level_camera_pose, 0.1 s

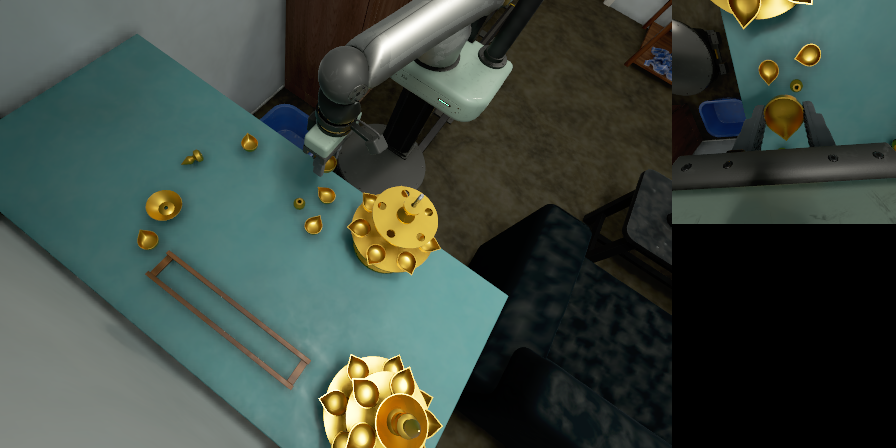R 68 599 389, 0 100 -1, -58 -1 -82, 40. Camera 808, 13 91 39, 99 -15 0
R517650347500600499442499418040

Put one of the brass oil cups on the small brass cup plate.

R529650340500600499451499413030
